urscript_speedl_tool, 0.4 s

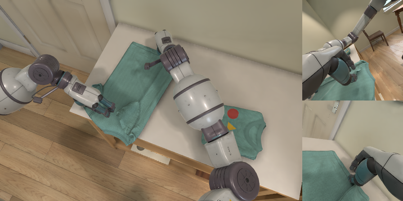R -8 937 644, -4 96 26, -13 -27 96, 18, tips 21 39 153, 30 77 155, 6 77 155. L -232 878 339, 32 94 -13, -87 34 35, 18, tips 22 -39 153, 30 -77 155, 6 -78 155. Base. Camera 1743, -5 92 40, 100 6 0

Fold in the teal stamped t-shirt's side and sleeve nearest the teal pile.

speedl(in_tool([0.000, 0.000, 0.000, 0.00, 0.00, 0.00]), a=5) # right
rq_move(212) # right
set_thumb([0.000, 0.000, 0.000]) # right
set_index([0.000, 0.000, 0.000]) # right
set_middle([0.000, 0.000, 0.000]) # right
speedl(in_tool([-0.013, 0.022, -0.012, -0.04, -0.01, 0.00]), a=5) # left
rq_move(214) # left
set_thumb([0.000, 0.000, 0.000]) # left
set_index([0.000, 0.000, 0.000]) # left
set_middle([0.000, 0.000, 0.000]) # left
set_base([0.000, 0.000, 0.000])
